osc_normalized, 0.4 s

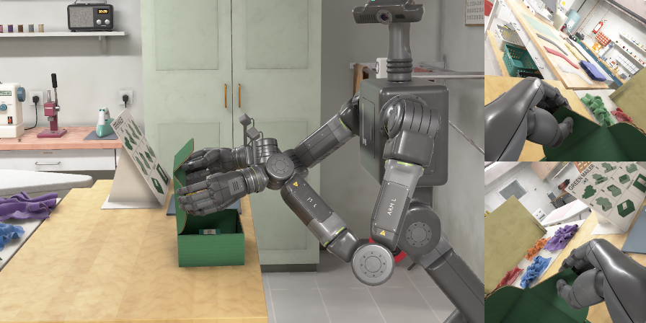R 555 -70 189, 88 39 -26, 41 -91 0, 7, tips 16 41 121, 21 62 124, 4 63 124, -13 71 121, -27 65 110. L 542 228 188, 92 -31 -26, -32 -95 0, 6, tips 16 -42 120, 21 -62 124, 4 -63 124, -13 -72 121, -27 -65 109. Base. Camera 467 1941 581, -3 -98 -19, -100 4 -1

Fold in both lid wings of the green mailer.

[-0.055, 0.010, 0.003, -0.001, 0.000, 0.008, 1.00, -0.004, 0.019, -0.004, 0.003, -0.009, 0.004, 0.000, -0.009, 0.000, 0.000, -0.006, 0.000, 0.000, -0.024, 0.000, -0.056, -0.015, -0.002, -0.002, 0.001, -0.008, 0.99, 0.005, -0.019, -0.004, 0.002, 0.008, -0.001, -0.001, 0.017, -0.004, 0.000, 0.011, 0.000, 0.000, 0.011, 0.000, 0.000, 0.000, 0.000]
